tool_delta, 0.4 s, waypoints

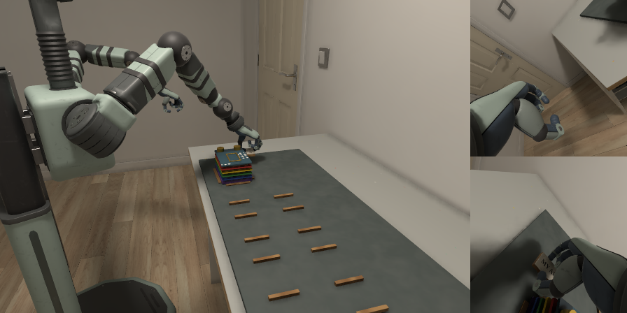R 48 420 1033, 0 100 0, 99 0 12, 15, tips 14 19 91, 14 57 92, 5 37 56, -8 34 50. L -281 334 1308, 0 100 0, -89 0 -46, 15, tips 14 -20 91, 14 -59 92, 5 -36 62, -8 -34 55. Base. Camera 469, -1 39 92, 100 2 0

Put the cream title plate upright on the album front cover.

R456469442500500492485t500507497i502491497m500500497r500501497 L500500500t500500500m500500500r500500499 B500500500
